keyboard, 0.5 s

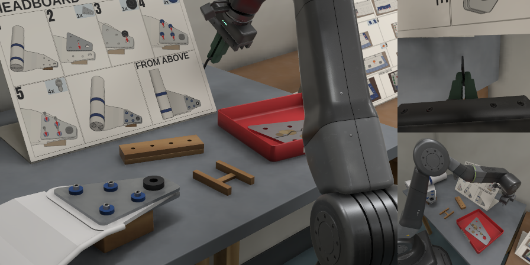R 39 442 1435, -35 85 39, -56 -52 64, 4. Base. Camera 530, 0 40 92, 100 -1 0

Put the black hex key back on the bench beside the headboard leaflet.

> d15 f28 s14 z2
